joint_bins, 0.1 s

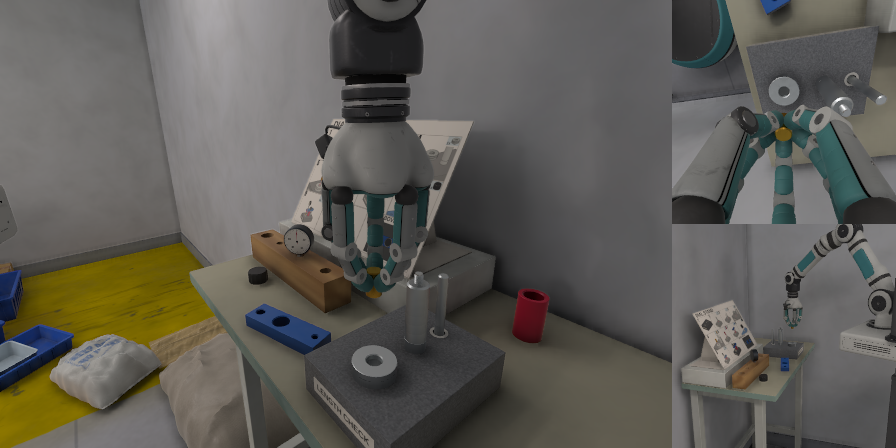R joints 7 28 102 0 50 35, 595 -64 182, 1 0 -100, 74 -67 1, 11, tips 0 -14 147, 13 -4 146, 8 10 148, -8 11 148, -13 -5 148. Torso joints 719. Camera 470 -358 342, 26 91 -32, 96 -29 -2

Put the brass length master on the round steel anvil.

128 133 129 128 122 128 0 128 128 128 128 128 128 128 128 128 128 128 128 128 128 128 128
